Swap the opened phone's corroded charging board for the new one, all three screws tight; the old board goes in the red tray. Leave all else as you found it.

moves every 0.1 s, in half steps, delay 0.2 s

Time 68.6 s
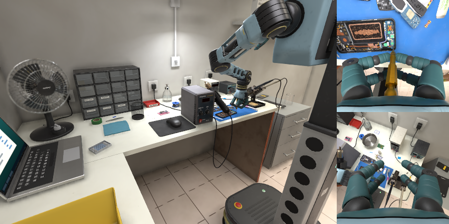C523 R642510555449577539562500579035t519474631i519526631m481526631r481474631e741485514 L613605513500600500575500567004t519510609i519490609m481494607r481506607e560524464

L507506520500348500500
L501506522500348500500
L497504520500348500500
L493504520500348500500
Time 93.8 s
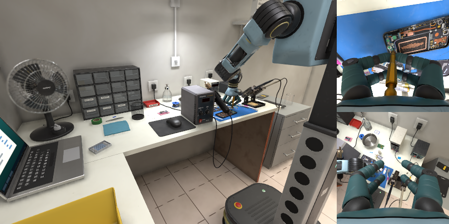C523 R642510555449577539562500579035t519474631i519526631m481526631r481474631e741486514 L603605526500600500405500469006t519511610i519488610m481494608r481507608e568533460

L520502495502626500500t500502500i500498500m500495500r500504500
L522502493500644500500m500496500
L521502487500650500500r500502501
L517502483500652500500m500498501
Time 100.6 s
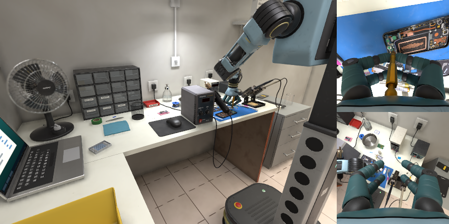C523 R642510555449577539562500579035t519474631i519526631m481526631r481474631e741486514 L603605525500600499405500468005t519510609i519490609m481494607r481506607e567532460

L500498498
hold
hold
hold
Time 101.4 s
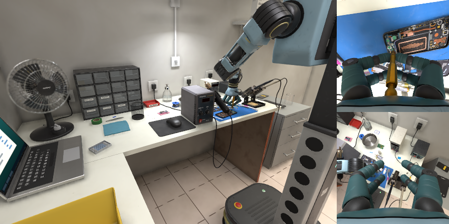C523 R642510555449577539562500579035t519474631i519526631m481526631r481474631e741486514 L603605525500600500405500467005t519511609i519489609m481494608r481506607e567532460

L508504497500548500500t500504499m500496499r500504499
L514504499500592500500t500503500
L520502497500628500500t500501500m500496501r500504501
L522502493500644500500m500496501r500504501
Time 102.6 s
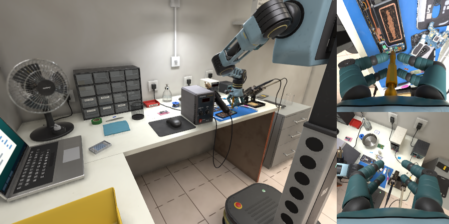C523 R642510555449577539562500579035t519474631i519526631m481526631r481474631e741486514 L609605521500600500482500598013t519515609i519485609m481486609r481514609e564526464

L486502475498652500500
L482502477498652500500
L479504481498654500500
L475504488498654498500
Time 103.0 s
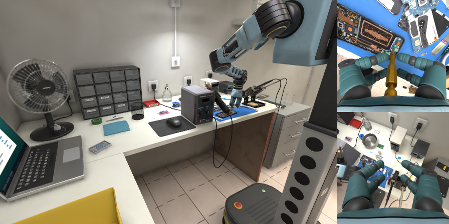C523 R642510555449577539562500579035t519474631i519526631m481526631r481474631e741486514 L607605518499600500568500573013t519515609i519485609m481486609r481514609e559522465

L473502492498654498500
L474502496498652500500
L474502502500652500500
L476502506500652500500
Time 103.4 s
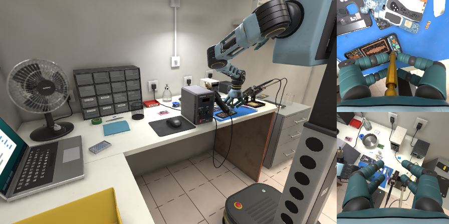C523 R642510555449577539562500579035t519474631i519526631m481526631r481474631e741486514 L604605516500600500600500499013t519515609i519485609m481486609r481514609e556518466

L479504511498652500500
L481502515498652500500
L485502517498652500500
L489502519500652500500
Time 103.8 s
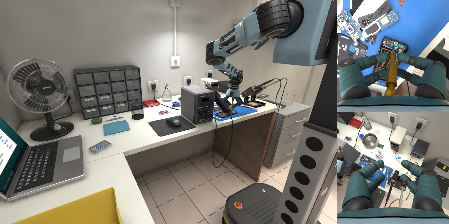C523 R642510555449577539562500579035t519474631i519526631m481526631r481474631e741486514 L600605518500600500567500426013t519515609i519485609m481486609r481514609e555514468

L495504520500652500500
L499502520500646500500
L501502516500608500500
hold
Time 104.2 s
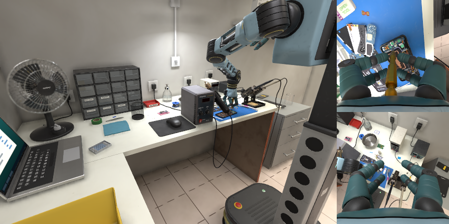C523 R642510555449577539562500579035t519474631i519526631m481526631r481474631e741486514 L599605522500600500491500400013t519515609i519485609m481486609r481514609e557512470

hold
hold
hold
hold
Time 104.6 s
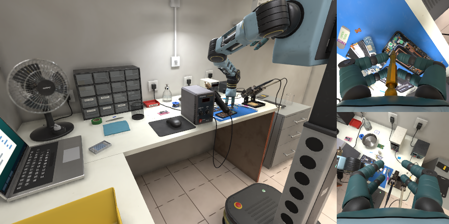C523 R642510555449577539562500579035t519474631i519526631m481526631r481474631e741486514 L600605523501600500465500406013t519515609i519485609m481486609r481514609e558512471

Lt500495500i500505500m500505500r500495500
L500502496500498502500
Lt500495500i500505500m500505500r500495500
L498502496500496500500t500501500i500500499m500505500r500495500
L498504496500496500500t500501499i500500499m500505500r500495500
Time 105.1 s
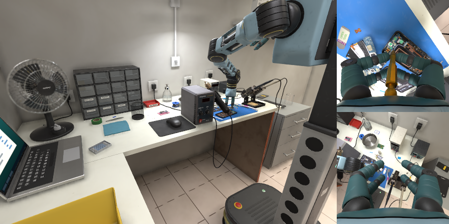C523 R642510555449577539562500579035t519474631i519526631m481526631r481474631e741486514 L600605523500600500465500406007t519511610i519488610m481490609r481510609e558511471

L498504496500488500500m500505500r500495500
L497504490500452500500t500496498i500504498m500502498r500499498
L497502482500408500500t500494497i500507496m500504495r500496495
L498502476500372500500t500493497i500509495m500506494r500494494
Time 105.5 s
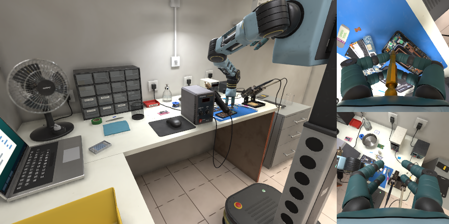C523 R642510555449577539562500579035t519474631i519526631m481526631r481474631e741486514 L599605523500600500472500404008t519512609i519488609m481493610r481507610e558512471

L500502474500356502500
L506502474500350502500
L510502475500348502500
L515502479500348500500
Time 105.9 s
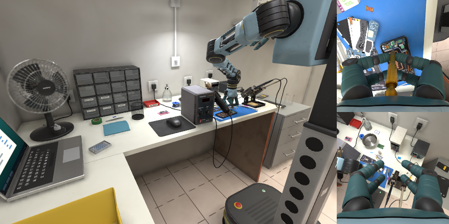C523 R642510555449577539561500579035t519474631i519526631m481526631r481474631e741486514 L599605520500600500533500406005t519510609i519489609m481494608r481506607e556512469

L517504481500348500500e501528484
L519504487500348500500
L521504491500348500500
L522502497500348500500
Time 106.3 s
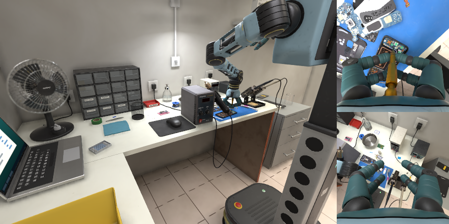C523 R642510555449577539562500579035t519474631i519526631m481526631r481474631e741486514 L602605516500600500595500470005t519510609i519489609m481494608r481506607e555516467

L522502501500348500500
L522504505500346500500
L519504509500346502500
L517504513500346500500
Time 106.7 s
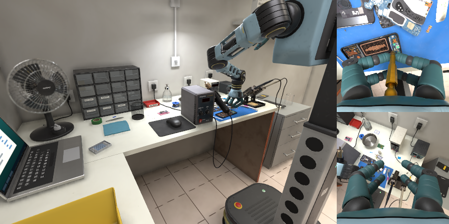C523 R642510555449577539562500579035t519474631i519526631m481526631r481474631e741486514 L606605517501600500587499550005t519510609i519489609m481494608r481506607e557520465

L511502517498348500500
L507502520500348500500
L503502520500348500500
L497504520500348500500
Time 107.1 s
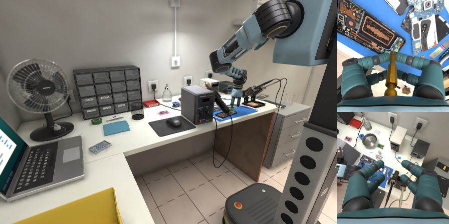C523 R642510555449577539562500579035t519474631i519526631m481526631r481474631e741486514 L608605520500600500522500598005t519510609i519489609m481494608r481506607e561524465

L493504520500348500500
L489504519500348500500
L485502515500348500500
L481502511500346500500
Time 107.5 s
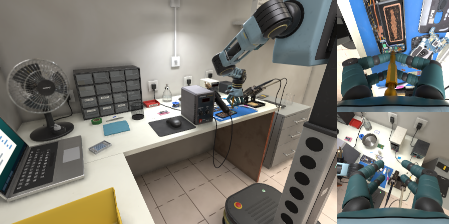C523 R642510555449577539562500579035t519474631i519526631m481526631r481474631e741486514 L608605523500600500443500582005t519510609i519489609m481494608r481506607e565527464

L476504508500346500500
L476504504500346500500
L476504500500356500500
L482504497500394500500
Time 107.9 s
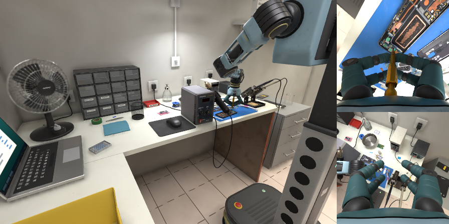C523 R642510555449577539562500579035t519474631i519526631m481526631r481474631e741486514 L605605525500600500401500514005t519510609i519489609m481494608r481506607e567529462

L490502497500438500500
hold
L498502496
hold
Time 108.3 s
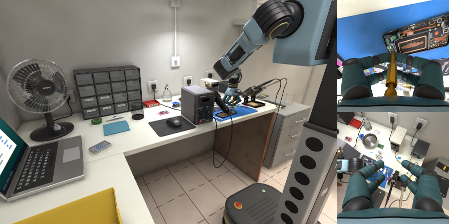C523 R642510555449577539562500579035t519474631i519526631m481526631r481474631e741486514 L603605526500600499405500468005t519510609i519489609m481494608r481506607e567531461

hold
L500498498
hold
hold
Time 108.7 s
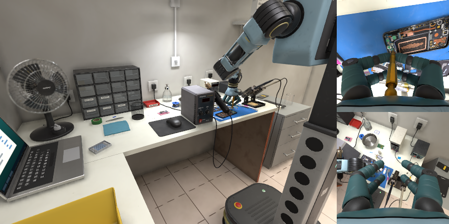C523 R642510555449577539562500579035t519474631i519526631m481526631r481474631e741486514 L603605525500600500406500467005t519510609i519489609m481494608r481506607e567531461

L500500498
Lt500496497i500507495m500504497r500496497
L500502496t500498499i500503498m500502499r500498499
L500504496500502500500t500501500i500499500m500499500r500501500
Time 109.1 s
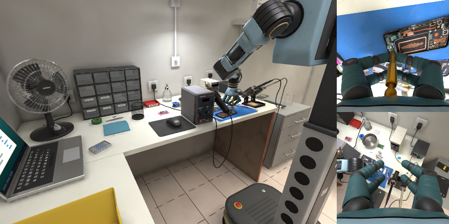C523 R642510555449577539562500579035t519474631i519526631m481526631r481474631e741486514 L603605526500600500406500467005t519510609i519489609m481494608r481506607e567531461

L500504496500504500500t500503500i500497500m500496500r500504500
L500504496502510500500t500505500i500495500m500495500r500505500
L506504498502544500500
L514502497502588500500t500502500i500499500m500496500r500504500
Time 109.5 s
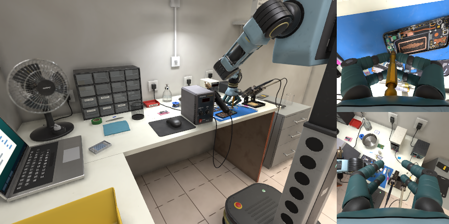C523 R642510555449577539562500579035t519474631i519526631m481526631r481474631e741486514 L603605525500600500405500469010t519513609i519487609m481491608r481509608e567531461

L520502495500624500500m500496501r500504501
L522502493500644500500t500499500
L521504489500650500500
L517502485500652500500
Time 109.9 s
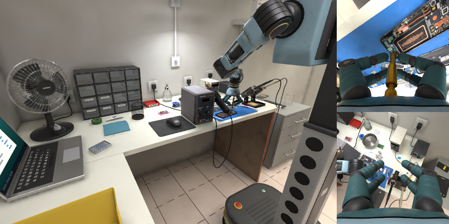C523 R642510555449577539562500579035t519474631i519526631m481526631r481474631e741486514 L605605525500600500401500513014t519515609i519485609m481487608r481513608e567530462

L515502479500652500500
L511502477500652500500
L504504474500652500500
L500502474500652498500
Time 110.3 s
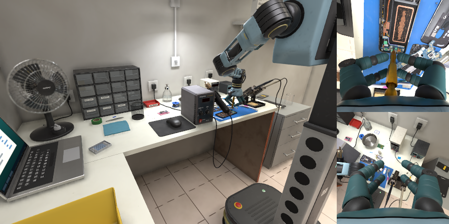C523 R642510555449577539562500579035t519474631i519526631m481526631r481474631e741486514 L608605523500600500442500582013t519514609i519485609m481486609r481514609e566527464

L496502472500652498500
L490502473500652498500
L486502475500654498500
L483504479500654500500
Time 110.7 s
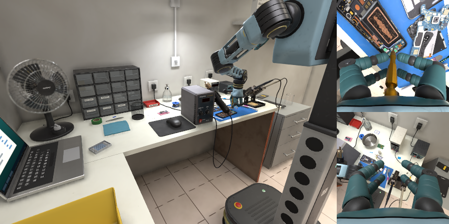C523 R642510555449577539562500579035t519474631i519526631m481526631r481474631e741486514 L609605519500600500531500595013t519514609i519485609m481486609r481514609e561523465

L479502483500654500500
L477504485498652500500
L473502492498652500500
L472502496498652500500
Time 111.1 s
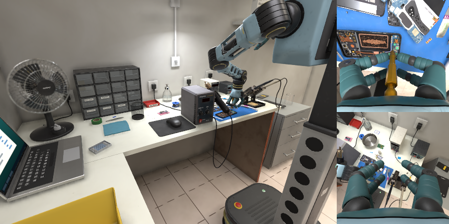C523 R642510555449577539562500579035t519474631i519526631m481526631r481474631e741486514 L606605516500600501591500541013t519514609i519485609m481486609r481514609e557519466

L474504502498652500500
L474502506500652500500
L479502511500652500500
L479504513498652500500
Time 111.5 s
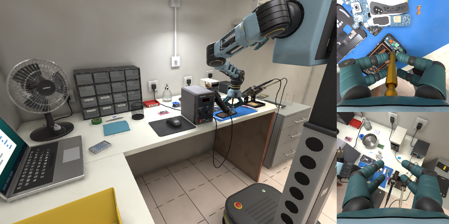C523 R642510555449577539562500579035t519474631i519526631m481526631r481474631e741486514 L603605516500600500595500470013t519514609i519485609m481486609r481514609e555516467

L485502519498652500500
L487504521498652500500
L495502522500654500500
L497502522500648500500
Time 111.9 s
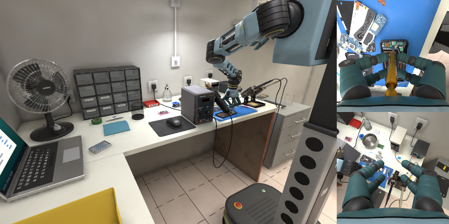C523 R642510555449577539562500579035t519474631i519526631m481526631r481474631e741486514 L600605519500600500533500406013t519514609i519485609m481486609r481514609e556512469

L499502516500612500500
L501504508500566500500
hold
hold
